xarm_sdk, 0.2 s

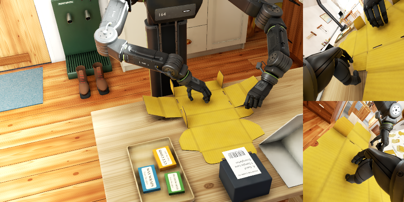R 520 -9 14, 0 1 -100, 21 98 1, 41, tips 13 15 103, 17 66 105, 4 71 105, -11 73 102, -24 75 91. L 639 174 18, 7 -13 -99, -46 87 -14, 15, tips 14 -20 90, 14 -59 91, 5 -37 62, -8 -34 55, -18 -33 50. Base. Camera 1597 -351 896, -78 11 -62, 19 98 -7
right.set_servo_cartesian([520.2, -9.4, 14.3, 179.5, -0.1, 168.0])
right.set_gripper_position(430)
right.move_thumb(13.3, 15.4, 103.4)
right.move_index(17.4, 66.4, 104.8)
right.move_middle(3.6, 71.1, 104.6)
right.move_ring(-10.5, 72.9, 102.2)
right.move_little(-23.5, 74.5, 91.5)
left.set_servo_cartesian([639.0, 173.5, 18.4, -171.8, 0.1, -152.0])
left.set_gripper_position(163)
left.move_thumb(13.7, -19.7, 90.3)
left.move_index(14.0, -58.8, 91.3)
left.move_middle(5.2, -36.7, 62.4)
left.move_ring(-8.3, -33.8, 55.5)
left.move_little(-18.0, -33.1, 50.1)
base.move(0.0, 0.0, 0.0)

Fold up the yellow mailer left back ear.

right.set_servo_cartesian([520.1, -11.6, 5.6, 179.9, -0.2, 168.0])
right.set_gripper_position(531)
right.move_thumb(12.6, 7.9, 104.2)
right.move_index(17.5, 71.1, 105.3)
right.move_middle(3.5, 71.3, 104.9)
right.move_ring(-10.5, 72.8, 102.2)
left.set_servo_cartesian([640.3, 172.7, 12.6, -171.9, 0.2, -152.0])
left.set_gripper_position(165)
left.move_thumb(13.5, -19.5, 90.3)
left.move_index(13.6, -58.9, 91.3)
left.move_middle(5.2, -36.8, 63.1)
left.move_ring(-8.4, -33.9, 56.2)
left.move_little(-17.3, -33.1, 49.4)
